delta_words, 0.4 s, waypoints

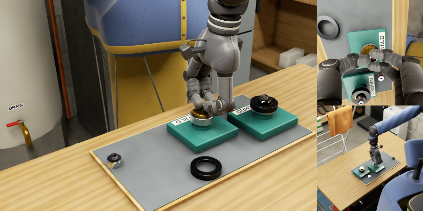R 89 415 722, -14 99 8, -40 -13 91, 0, tips 0 -11 159, 15 8 160, -15 5 159. Camera 494, -1 49 87, 100 3 0

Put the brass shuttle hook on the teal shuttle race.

R down 3 away 1 tipnear 4 tipright 3t500502499i500496498m500500500
